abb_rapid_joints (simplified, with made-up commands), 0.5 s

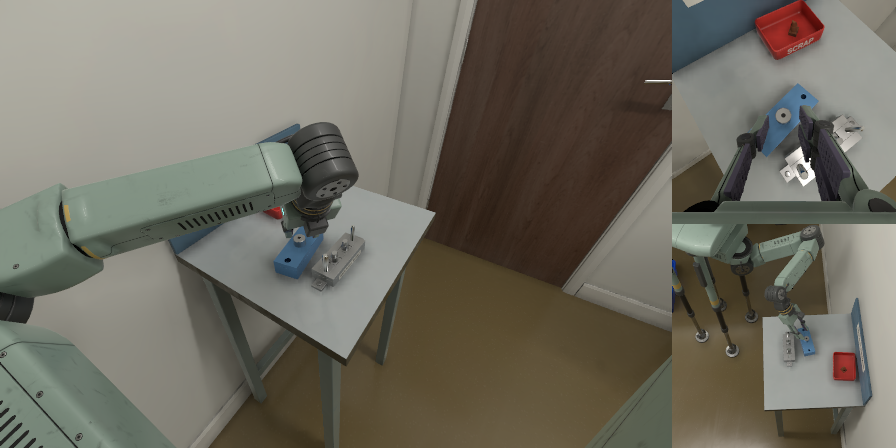R joints -35 107 69 129 97 93 -87, 641 -210 96, 55 -8 -83, -15 -99 0, 38. Torso joints 519. Base. Camera 230 -44 460, 67 -40 -63, -51 -86 0
MoveAbsJ [-35.3,107.5,69.3,128.8,97.4,93.0,-86.8], v10, fine, tool0;
g_MoveTo 38.2;
Set_torso [519.0];
Set_base [0.0,0.0,0.0];

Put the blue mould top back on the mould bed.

MoveAbsJ [-35.0,106.2,72.4,128.3,100.1,91.4,-86.4], v40, fine, tool0;
Set_base [-0.1,0.1,0.0];
